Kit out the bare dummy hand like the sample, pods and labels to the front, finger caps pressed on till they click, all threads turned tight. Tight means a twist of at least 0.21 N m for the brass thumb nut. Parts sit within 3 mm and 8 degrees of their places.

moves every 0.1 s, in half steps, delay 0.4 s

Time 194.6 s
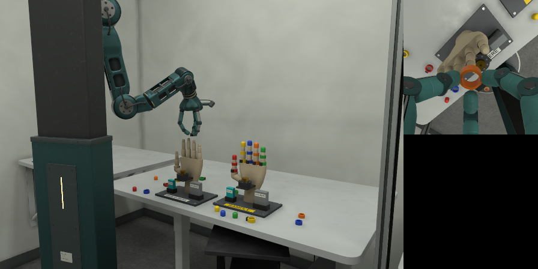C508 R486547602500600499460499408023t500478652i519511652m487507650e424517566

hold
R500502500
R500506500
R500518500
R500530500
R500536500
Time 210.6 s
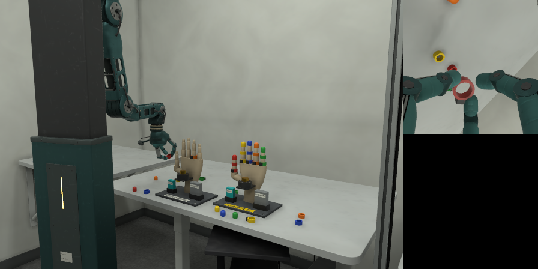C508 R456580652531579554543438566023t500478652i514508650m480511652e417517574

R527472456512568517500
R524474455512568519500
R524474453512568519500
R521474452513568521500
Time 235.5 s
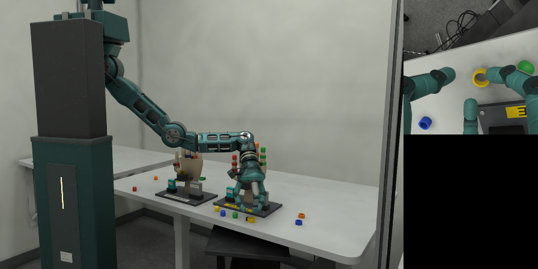C508 R540602524502598479490521597042t500470652i526515653m474515652e471543557

R502528501
R500520500
R500514500
hold
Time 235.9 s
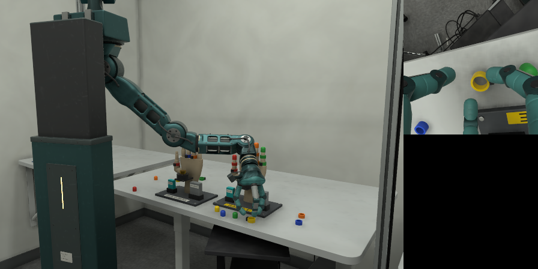C508 R540607524502598479490521597042t500470652i526515653m474515652e472542557

R500502500
R500502500t500501500i498499500m501500500
Rt500505500i495497500m504498500
hold
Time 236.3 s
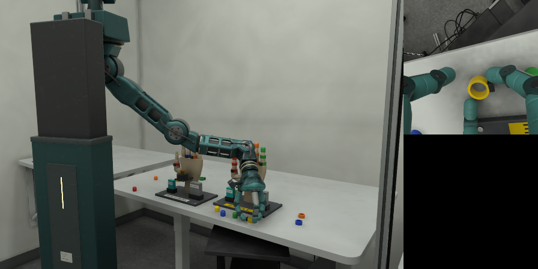C508 R540611524502598479490521597042t500470652i526515653m474515652e474540557

Rt500505500i495497500m504498500
Rt500505500i496498500m504498500
Rt500502499i497499499m502499499
Rt500504498i494496497m506497497
Rt500504498i492496496m507496497
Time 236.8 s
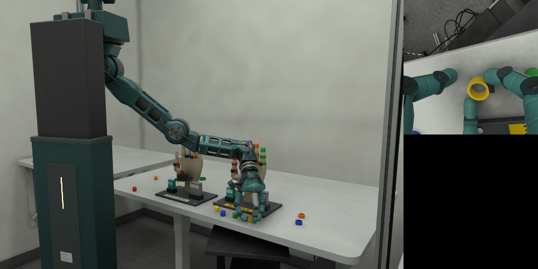C508 R540612524502598479490521597035t500474652i522513653m477513652e474539557

hold
hold
hold
hold
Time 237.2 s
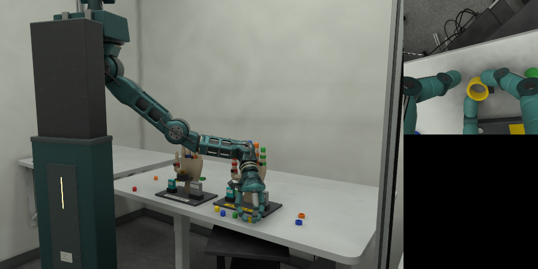C508 R540612524502598479490521597028t500479651i519511652m479512652e474539557

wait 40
R500498500
R500488500e500488500
R500474500e500472500
R500458500e500460500
R498448501e496460501
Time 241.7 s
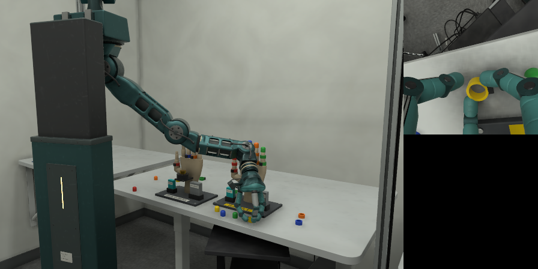C508 R540612524502598479490521597025t500482650i518511652m480512652e474539557

R498444501e494460502
R498448501e498458501
R500454500e500454500
R500458500e502454499
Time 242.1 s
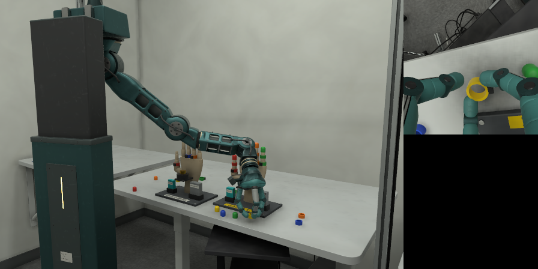C508 R540607524502598479490521597025t500482650i518511652m480512652e474535557

R500458500e502456499
R500458500e500456500
R498464501e502454499
R498478501e506458500
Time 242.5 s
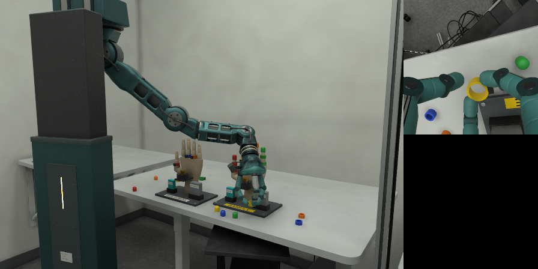C508 R540596524502598479490521597025t500482650i518511652m480512652e473526557

R500492500e504478501
hold
hold
hold
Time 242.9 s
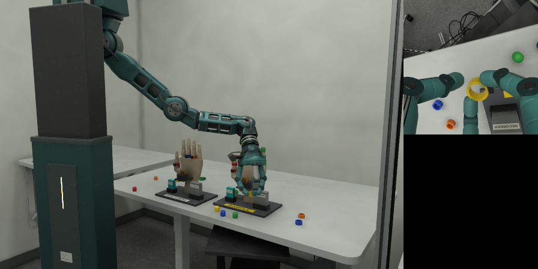C508 R540588524502598479490521597025t500482650i518511652m480512652e474517557

hold
R497496509501498502500
R492492521499492504500
R487486539500486508500
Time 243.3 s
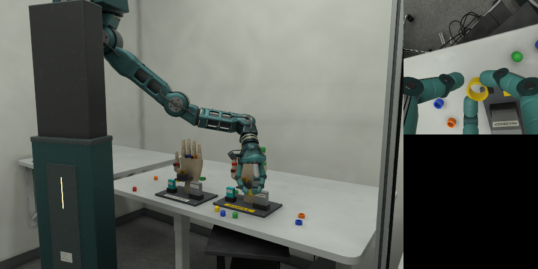C508 R540587524502598479490521597025t500482650i518511652m480512652e474514557

R479480556500480513500
R472470573502474512500
R461464585502470512500
R456458589503466511500
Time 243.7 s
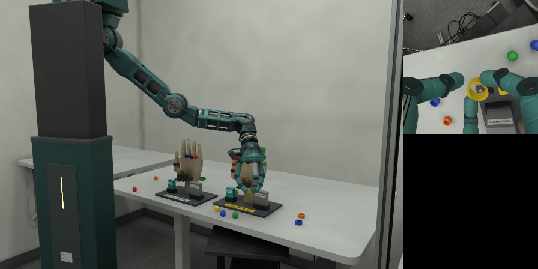C508 R539586527501598479486521597025t500482650i518511652m480512652e473516558

R452454590505466509500
R449450588506464507500
R445446588507462502500
R441440589508460500500
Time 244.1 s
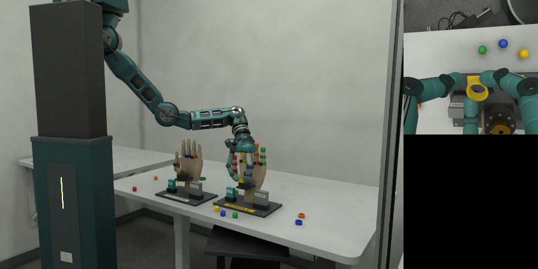C508 R532579542496598479467518593025t500482650i518511652m480512652e464524564

R438436592508458498500
R434434593507456496500
R430434594507452494500
R426436595508450493500
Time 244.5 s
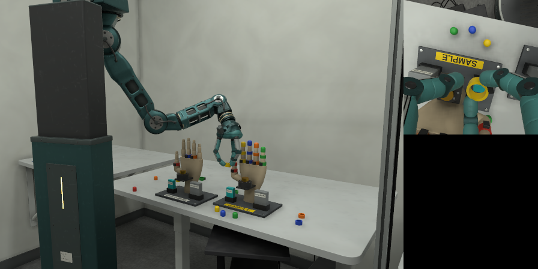C508 R521569561499598482443514581025t500482650i518511652m480512652e452532570

R425442598507446494500
R421452599507440494500
R419462599504438493500
R423476590502440493500
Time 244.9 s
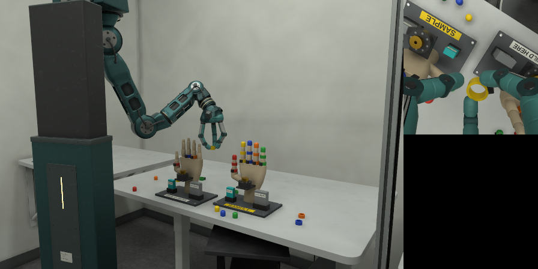C508 R507555580507599487420513559025t500482650i518511652m480512652e440537574

R430488580502444493500
R443504561503454495500
R459514544501466498500
R476524524502482499500
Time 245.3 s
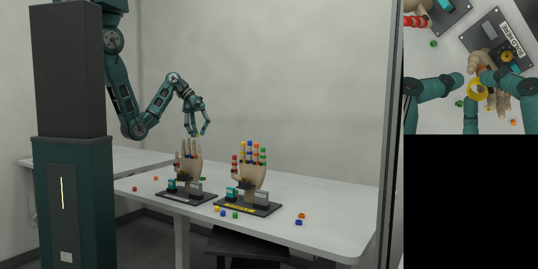C508 R491546600516599495404517522025t500482650i518511652m480512652e430539576

R490526509502492499500
R499518502
hold
hold
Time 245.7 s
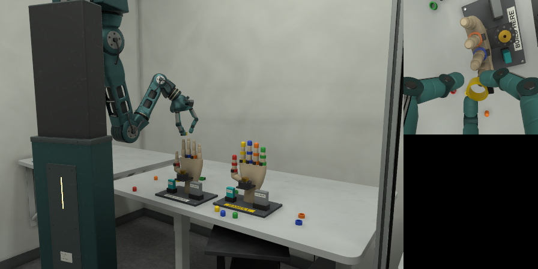C508 R480547611520598501402520492025t500482650i518511652m480512652e422541574

hold
R501502498
R501506498
R501516498
R499528498
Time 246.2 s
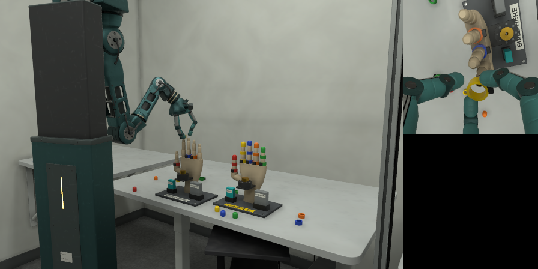C508 R479550612520598502403521491025t500482650i518511652m480512652e419542572

R500534500
R500536500
R500536500
R500532500
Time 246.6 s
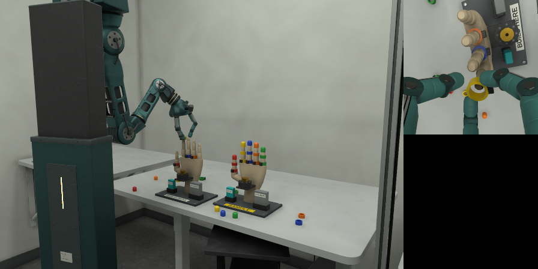C508 R480552611520598502403520491025t500482650i518511652m480512652e419542571

R500520500
R500508500
hold
hold
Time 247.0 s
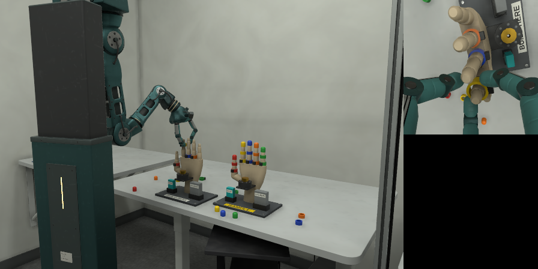C508 R480560611520598502403520491025t500482650i518511652m480512652e415543567

hold
R498500501
R498502501
R498508499
R499512498
R500512500
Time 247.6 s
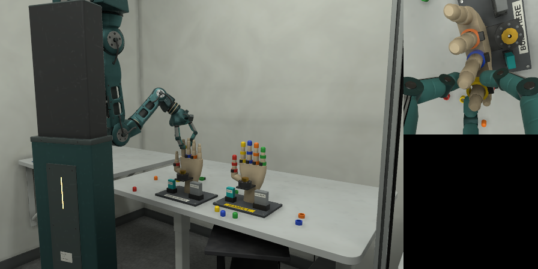C508 R480562611520598502403521491025t500482650i518511652m480512652e414543565

R500510500
R500512500
R500512500
R500512500
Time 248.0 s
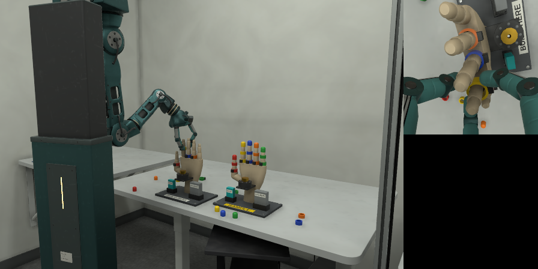C508 R479563611520598502403521491025t500482650i518511652m480512652e413543565

R500512500
R500512500
R500512500
R500512500
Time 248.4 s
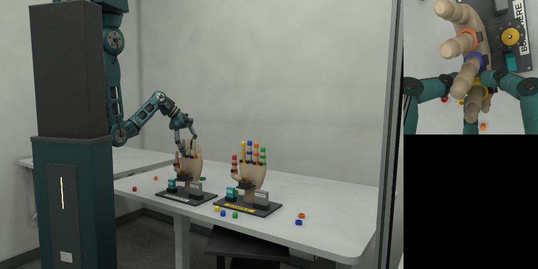C508 R479566611520598502403520491025t500482650i518511652m480512652e413543564

R500512500
R500512500
R500510500
hold
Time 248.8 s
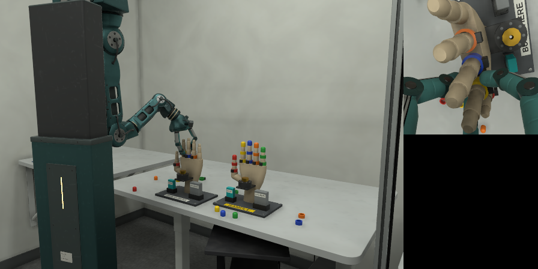C508 R479568611520598502403520491025t500482650i518511652m480512652e412543563

hold
hold
Ri494497498
Rt500497501i497499499m503498499
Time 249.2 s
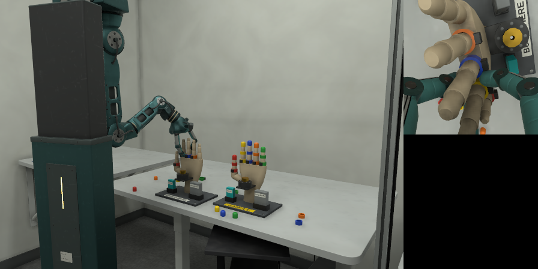C508 R479571611520598502403520491025t500482650i518511652m480512652e411543562

Rt500493502i502501500m499500500
Rt500492502i505503501m497502501
Rt500494501
Ri504502500m497502500
Ri502501500m499501500
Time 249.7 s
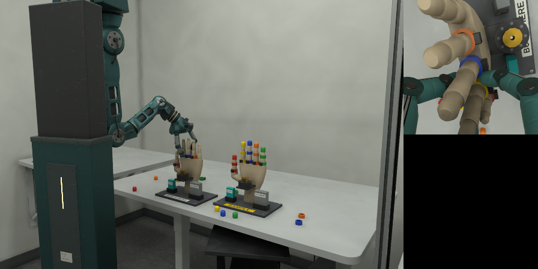C508 R479571611520598502403521491026t500481651i519511652m480512652e411543562

hold
hold
R500486500
R500468500
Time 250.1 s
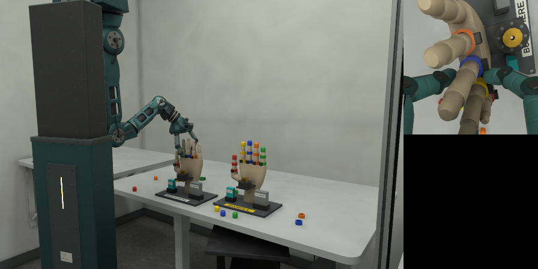C508 R479571611520598502403521491037t500473652i523513653m477513653e411543562

R500440500
R500422500t500497500i502501500m498501500
R501422502
R501438504t500498500
R506458513498500499500
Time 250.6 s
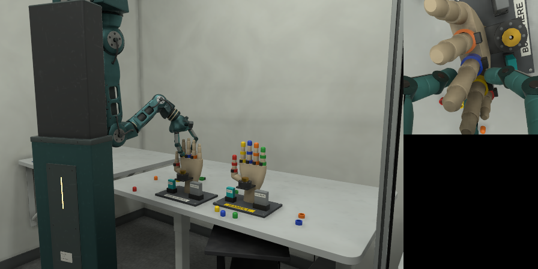C508 R479568611520598502403521491038t500473652i524514652m476514653e412543563

R514474527496500499500
R523490547493498498500
R532504564493498496500
R541526582492498494500
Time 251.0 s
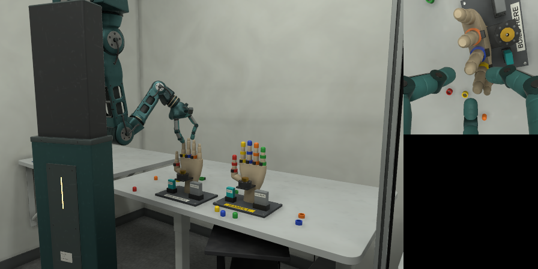C508 R479553611521598502403521491042t500470652i525515652m475515653e418542570

R549546592494498493500
R548570590496496495500
R544590583499492496500
R536602577501488498500
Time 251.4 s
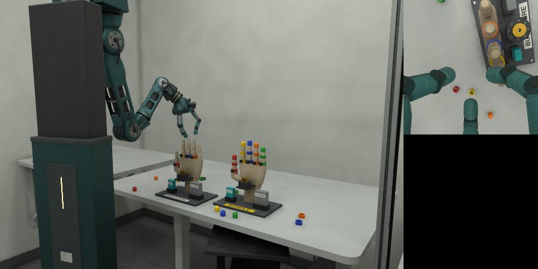C508 R484550620522597498403522489042t500470652i526515652m474515653e424540579

R529606575504484499500
R523602570506482498500
R522598566508484498500
R519592557510484497500
